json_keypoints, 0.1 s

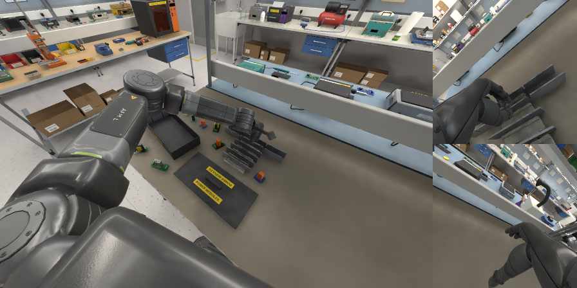R 381 -418 1175, 1 0 -100, 88 -48 0, 96, tips 15 -12 123, 21 106 124, 4 106 125, -13 107 122, -28 104 102. L 556 52 914, 6 -1 -100, -96 28 -6, 11, tips 15 -34 125, 24 -59 126, 6 -59 126, -10 -40 66, -21 -39 60. Base. Head 23 49. Camera 70 29 1422, 59 26 -76, 40 -92 -1
{"right": {"points": [380.4, -418.6, 1294.7, 330.0, -390.9, 1174.5, 432.1, -446.0, 1175.0], "thumb": [15.0, -12.0, 123.1], "index": [21.1, 105.7, 124.2], "middle": [4.0, 106.3, 125.3], "ring": [-12.5, 106.7, 121.6], "little": [-28.1, 104.4, 102.2]}, "left": {"points": [549.2, 53.7, 1033.7, 541.3, 56.5, 913.0, 570.8, 48.0, 914.8], "thumb": [15.4, -33.7, 124.7], "index": [23.9, -59.5, 125.9], "middle": [6.0, -59.3, 125.6], "ring": [-9.9, -39.8, 65.7], "little": [-21.3, -38.8, 59.6]}, "base": [0.0, 0.0, 0.000], "head": [0.410, 0.855]}

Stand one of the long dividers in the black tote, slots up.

{"right": {"points": [380.6, -418.5, 1294.6, 330.2, -390.8, 1174.4, 432.2, -445.9, 1174.9]}, "left": {"points": [549.2, 54.6, 1020.6, 543.6, 56.8, 900.0, 568.6, 49.6, 901.6], "thumb": [15.4, -36.7, 124.7], "index": [23.9, -55.4, 125.9], "middle": [6.0, -56.3, 125.6], "ring": [-10.0, -39.9, 65.7], "little": [-21.1, -38.8, 59.5]}, "base": [0.0, 0.2, 0.000]}
